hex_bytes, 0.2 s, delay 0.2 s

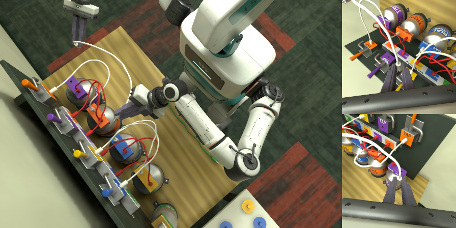R -399 1003 553, -28 67 -69, -94 -5 34, 15. L -184 920 219, -77 63 -14, 62 68 -39, 15. Base. Camera 1354, 0 97 23, 100 0 0

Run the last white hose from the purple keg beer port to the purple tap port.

7F582CA4A7CA890893FF684E7B6A468D385186CFFF800800800
